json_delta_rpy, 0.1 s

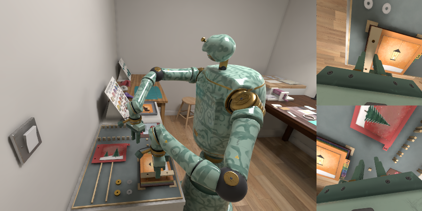R 511 3 890, -1 -1 -100, 62 -78 1, 30. L 413 242 880, -2 0 -100, 1 -100 0, 23. Base. Camera 504 763 1462, -13 -90 -42, -99 12 5

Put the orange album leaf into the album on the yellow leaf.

{"right": {"position": {"x": 11.0, "y": -11.7, "z": -0.3}, "rotation": {"roll": 0.4, "pitch": -0.3, "yaw": -10.0}}, "left": {"grip": 0.00}}
